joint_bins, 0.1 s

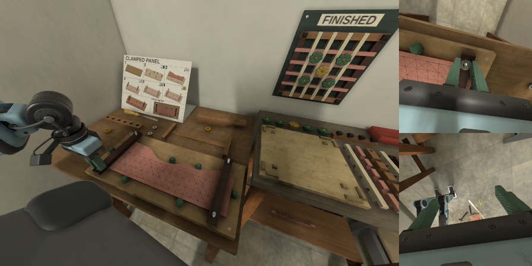R joints 156 83 -105 124 104 -103 42, 379 -399 955, 0 1 -100, 1 -100 -1, 110. L joints 121 109 -85 136 -87 92 35, 284 460 860, 0 -1 -100, -13 99 -1, 20. Torso joints 321. Base. Head 29 41. Camera 215 40 1229, 66 36 -66, 48 -88 0

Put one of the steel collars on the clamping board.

128 128 128 128 128 128 128 255 128 128 128 128 128 128 128 75 128 128 128 128 128 128
